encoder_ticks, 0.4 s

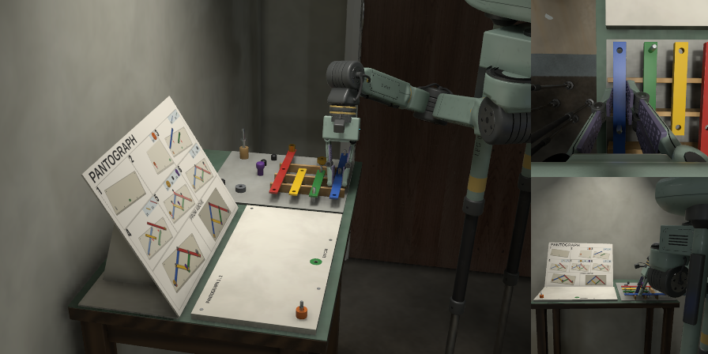R joints 120 74 -72 127 -80 98 -33, 476 -275 36, 25 22 -94, 65 -76 0, 19. Torso joints 618. Base. Camera 1481 759 706, -55 -72 -42, -79 61 0
3410,2894,1231,3495,1134,3158,1674,19,618,0,0,2048

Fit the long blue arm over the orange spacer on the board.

3399,2921,1257,3488,1168,3161,1686,0,619,0,0,2048
